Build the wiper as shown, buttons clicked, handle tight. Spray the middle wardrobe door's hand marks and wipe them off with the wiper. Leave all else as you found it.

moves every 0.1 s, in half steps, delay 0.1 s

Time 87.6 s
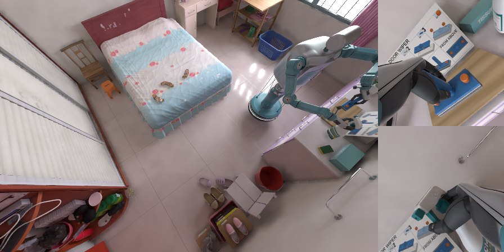C566 R814765371600500496496503400042t513511624i521571625m504566625e725793450 L864787434500600501449499586021t514474624i520438625m503438626e900731510

R417488567492486501500 L504500502498526500500
R417488567492486501500 L504500502498526500500
R419490567492486499500 L504498502500526502500e509496523
R418490565492486499500t503509499m500499499 L504500502500526502500
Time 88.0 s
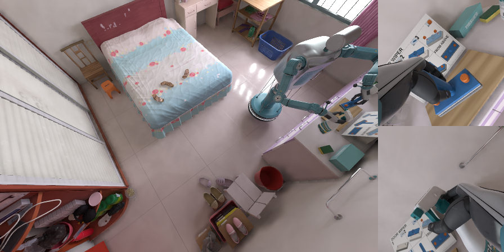C566 R797763385600500505505498400042t514511625i521571625m504564625e704796455 L865788434501600500467500594021t514474624i520438625m503438626e903732515

R416490564492486499500 L504498500500526500500
R420488563492486499500 L504500502500524500500
R433490552492488499500 L502498502500520500500
R449490538494492499500 L502498500500514500500
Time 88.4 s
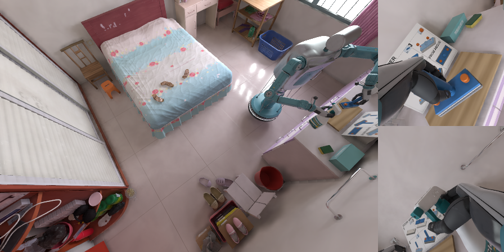C566 R779761399599500515515494401041t515512624i521571625m504565625e681791463 L865788435500600500486500599021t514474624i520438625m503438626e904732519

R471492521496496500500 L502498500500508500500
hold
hold
L500500500
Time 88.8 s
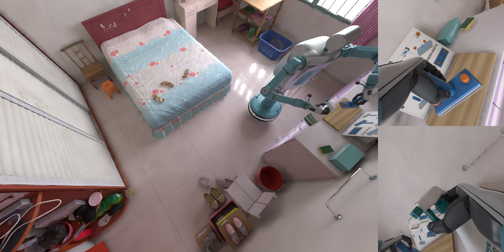C566 R773761404598500518518492402041t516512624i520571625m504564624e673788468 L866788435500600500493500600021t514474624i520438625m503438626e904732520

hold
R498498500498500502500t501508500
hold
Lt503467487m501513494 B500497497
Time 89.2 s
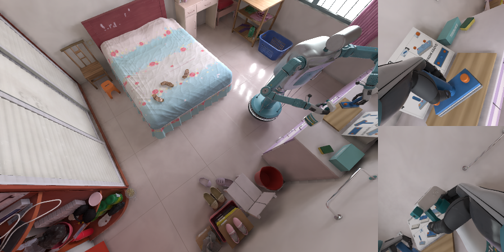C566 R773761404598500518518492402041t516512624i520571625m504564624e674788468 L866788435500600500493500600021t514474624i520438625m503438626e904733520

L500498502 B501490488
B501478474
B501467461
B501457450
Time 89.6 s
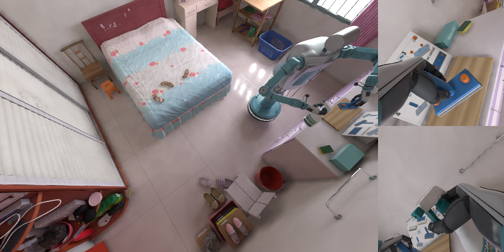C566 R764761403599500515515491401042t515511624i520571625m504565625e666789470 L858788429500600500497500600021t514474624i520438625m503438625e899733513

R496496502 B502450440
B501444434
B501441430
B501439428
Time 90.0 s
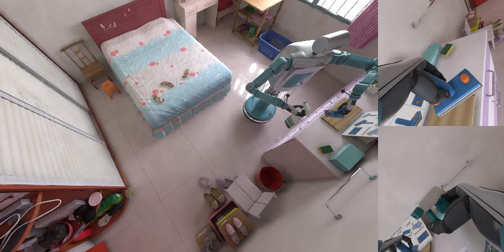C566 R718761398600500497497492400042t515511624i520571625m504565625e635788483 L816788408500600501515500599021t514474624i520438625m503438625e872733483

B500440428
R500496502498500502500m500499501 B500443432
B501449439
B501456447
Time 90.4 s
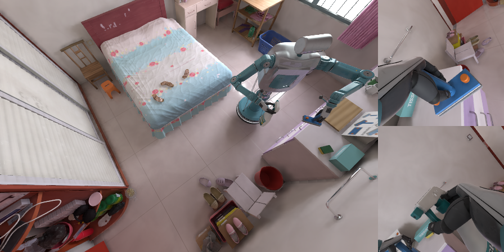C566 R662761405597500475475491404041t514511624i520571625m504565625e600788506 L759788393500600501536499593021t514474624i520438625m503438625e831733454

B501465457
B501475470
R506496501 B501486483
B501495494
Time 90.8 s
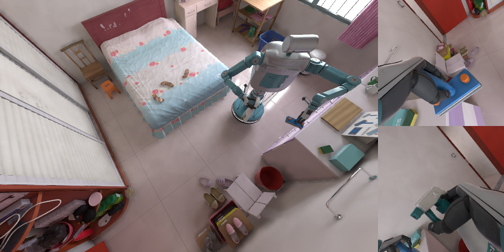C566 R628761416592500462462491408041t514511624i520571625m504564626e581788523 L724788390501600500548499588021t514474624i520438625m503438625e803732441

B504499498
B508499497
B513496493
B518494490
